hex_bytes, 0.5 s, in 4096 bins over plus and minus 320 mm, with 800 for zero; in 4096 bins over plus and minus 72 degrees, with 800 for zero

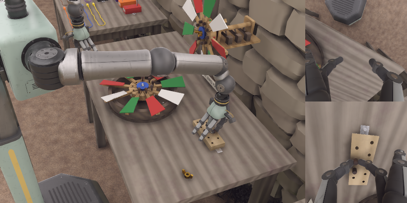R 271 1003 1038, -6 100 -4, -85 -7 -52, 9, tips 0 -15 145, 23 94 136, 0 12 146, -23 95 136. L -352 908 1501, 4 100 -5, -70 6 71, 65, tips 0 42 145, 23 -103 129, 0 -41 146, -23 -102 129. Base. Camera 1049, 0 63 77, 100 -1 0

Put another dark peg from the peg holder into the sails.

74C874683800800800FFF8008008008007DC8178008008008007E580F8008008008008008007AD800800800800800800800800800800800800800800800
